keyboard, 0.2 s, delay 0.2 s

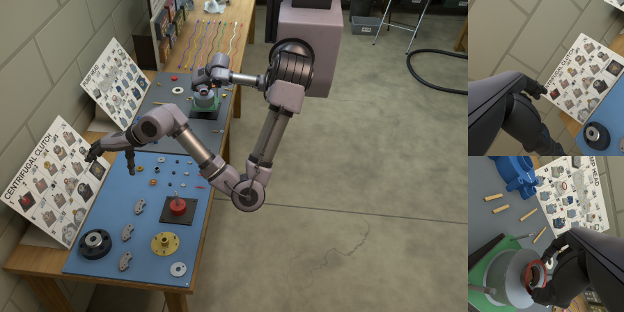R -150 1084 1554, 7 88 46, -100 5 5, 27, tips 14 17 125, 23 72 125, 5 45 63, -12 42 56, -28 40 51. L -349 825 807, -29 94 -16, 91 21 -37, 96, tips 15 12 123, 26 -105 124, 5 -106 125, -16 -106 122, -40 -102 103. Base. Camera 1213, 0 70 71, 100 0 0

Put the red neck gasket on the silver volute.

R> a2 f3 k1 l3 x15
